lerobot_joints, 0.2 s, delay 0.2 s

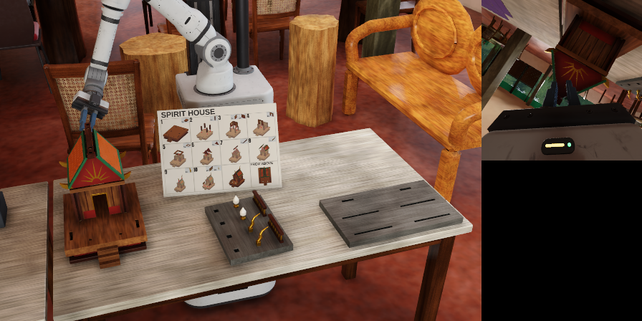R joints 80 37 121 103 57 -16, 334 -486 271, 87 -23 -43, -7 82 -57, 17. Torso joints 608. Base. Camera 1997 -365 1105, -83 20 -52, 24 97 -2
{"j1.pos": 79.7, "j2.pos": 36.6, "j3.pos": 121.3, "j4.pos": 102.9, "j5.pos": 57.0, "j6.pos": -15.5, "grip.pos": 15, "t1.pos": 607.6, "forward.pos": 0.0, "left.pos": 0.0, "turn_left.pos": 0.0}

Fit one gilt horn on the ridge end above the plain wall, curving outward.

{"j1.pos": 76.6, "j2.pos": 31.6, "j3.pos": 126.3, "j4.pos": 87.2, "j5.pos": 50.4, "j6.pos": -10.0, "grip.pos": 15, "t1.pos": 607.6, "forward.pos": 0.0, "left.pos": 0.0, "turn_left.pos": 0.0}
